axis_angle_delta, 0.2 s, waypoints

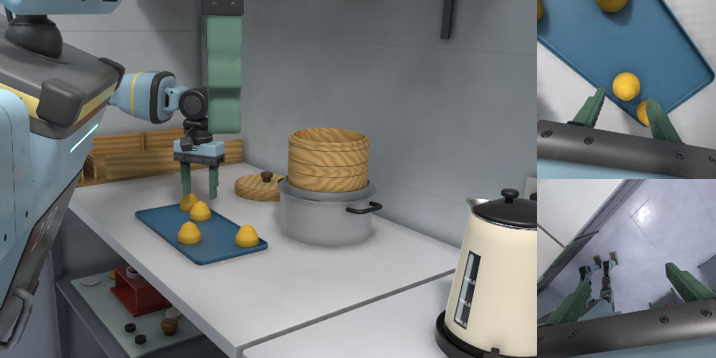R 342 -362 413, 0 0 -100, 0 -100 0, 110. L 299 507 71, 0 0 -100, -87 50 0, 60. Base. Camera 336 -792 477, 9 96 -28, 100 -9 2

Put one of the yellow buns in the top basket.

right position: 0.0 0.0 -0.1
left position: 0.1 0.0 0.0; rotation: -0.07 -0.47 0.88 0.1
base: 0.0 0.0 0.0
